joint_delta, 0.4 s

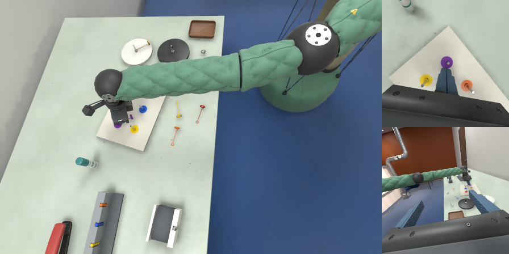R joints 5 30 31 142 -85 72 -19, 526 -329 301, 60 80 -7, 80 -60 1, 110. L joints 83 6 -85 36 -104 69 19, 1131 35 37, 30 -6 -95, -21 -98 0, 1. Torso joints 595. Camera 978 432 692, -7 -34 -94, -86 50 -12

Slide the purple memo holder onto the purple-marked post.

L495498499495499494498499
